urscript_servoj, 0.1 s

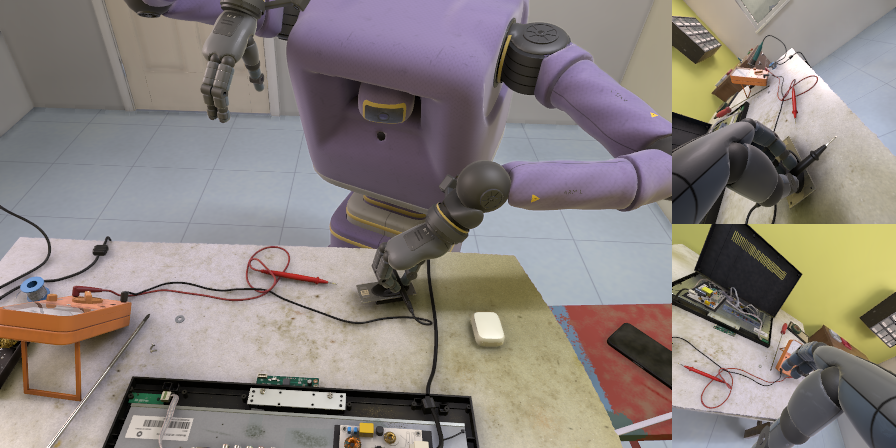R joints 125 32 -74 114 -102 102 -102, 526 -107 271, 0 0 -100, 100 0 0, 83, tips 17 -11 104, 26 92 107, 7 92 107. L joints 92 56 -81 116 74 -55 13, 550 184 37, 0 0 -100, -67 74 0, 5, tips 17 -30 106, 26 -50 107, 7 -50 107. Torso joints 160. Camera 1064 341 610, -67 -35 -65, -47 88 0
servoj([2.1799, 0.5568, -1.2909, 1.9847, -1.7775, 1.7755, -1.7718]) # right
rq_move(0) # right
set_thumb([0.017, -0.011, 0.104]) # right
set_index([0.026, 0.092, 0.107]) # right
set_middle([0.007, 0.092, 0.107]) # right
servoj([1.6034, 0.9818, -1.4081, 2.0166, 1.2918, -0.9564, 0.2289]) # left
rq_move(240) # left
set_thumb([0.017, -0.030, 0.106]) # left
set_index([0.026, -0.050, 0.107]) # left
set_middle([0.007, -0.050, 0.107]) # left
set_torso([0.160])

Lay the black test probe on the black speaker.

servoj([1.6018, 0.9818, -1.4085, 2.0150, 1.2914, -0.9550, 0.2272]) # left
rq_move(255) # left
set_thumb([0.017, -0.032, 0.105]) # left
set_index([0.026, -0.049, 0.106]) # left
set_middle([0.007, -0.048, 0.106]) # left
